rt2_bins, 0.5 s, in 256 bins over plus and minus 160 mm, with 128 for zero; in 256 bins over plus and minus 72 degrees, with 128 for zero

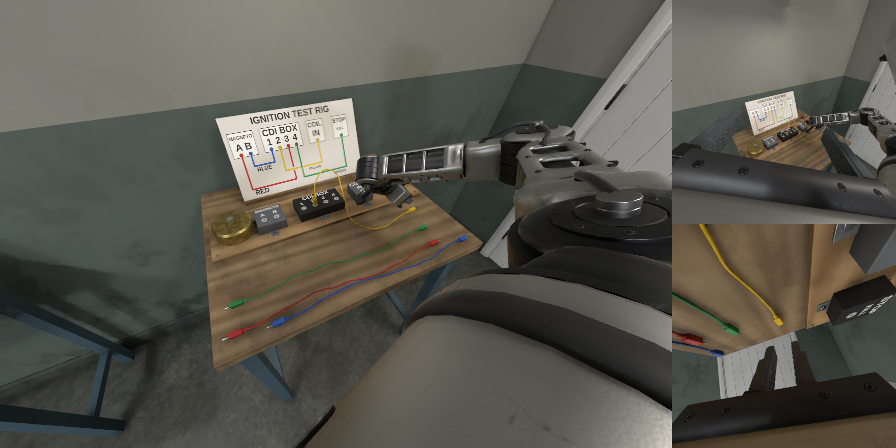R 375 -562 81, -12 -75 -66, 96 -26 12, 22. L 278 92 546, 60 -78 -18, -80 -58 -17, 110. Base. Head -40 45. Camera 102 -53 502, 54 -46 -71, -65 -76 0

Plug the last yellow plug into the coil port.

0 124 108 114 129 139 130 205 128 128 128 128 128 128 0 128 128 128 128 128
